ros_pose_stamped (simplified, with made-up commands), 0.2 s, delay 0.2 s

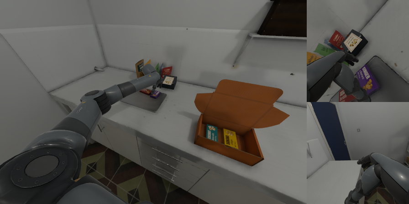R 268 -472 350, 74 -13 -66, -10 -99 9, 96, tips 17 -13 122, 29 106 123, 6 107 125, -18 107 121. L 773 306 61, 1 13 -99, -100 9 0, 96, tips 16 13 122, 29 -106 123, 6 -107 125, -13 -40 67. Base. Head 24 40. Camera 128 35 511, 70 32 -64, 41 -91 0
right_pose: {position: {x: 0.2675, y: -0.4720, z: 0.3503}, orientation: {x: 0.911, y: -0.026, z: 0.406, w: 0.062}}
right_gripper: {position: 0.0960}
right_thumb: {thumb_x: 0.0168, thumb_y: -0.0127, thumb_z: 0.1219}
right_index: {index_x: 0.0291, index_y: 0.1060, index_z: 0.1235}
right_middle: {middle_x: 0.0056, middle_y: 0.1070, middle_z: 0.1246}
right_ring: {ring_x: -0.0180, ring_y: 0.1068, ring_z: 0.1211}
left_pose: {position: {x: 0.7730, y: 0.3058, z: 0.0613}, orientation: {x: -0.673, y: 0.736, z: 0.045, w: 0.046}}
left_gripper: {position: 0.0960}
left_thumb: {thumb_x: 0.0163, thumb_y: 0.0127, thumb_z: 0.1219}
left_index: {index_x: 0.0291, index_y: -0.1059, index_z: 0.1233}
left_middle: {middle_x: 0.0056, middle_y: -0.1069, middle_z: 0.1249}
left_ring: {ring_x: -0.0131, ring_y: -0.0404, ring_z: 0.0666}
base: {forward: 0.0000, left: 0.0000, turn_left: 0.000}
head: {pan: 0.425, tilt: 0.690}

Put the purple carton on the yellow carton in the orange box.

right_pose: {position: {x: 0.2673, y: -0.4722, z: 0.3501}, orientation: {x: 0.911, y: -0.026, z: 0.406, w: 0.062}}
left_pose: {position: {x: 0.7728, y: 0.3062, z: 0.0319}, orientation: {x: -0.674, y: 0.736, z: 0.045, w: 0.046}}
left_thumb: {thumb_x: 0.0165, thumb_y: 0.0125, thumb_z: 0.1223}
left_index: {index_x: 0.0294, index_y: -0.1059, index_z: 0.1240}
left_middle: {middle_x: 0.0056, middle_y: -0.1067, middle_z: 0.1249}
left_ring: {ring_x: -0.0133, ring_y: -0.0403, ring_z: 0.0658}
head: {pan: 0.423, tilt: 0.691}
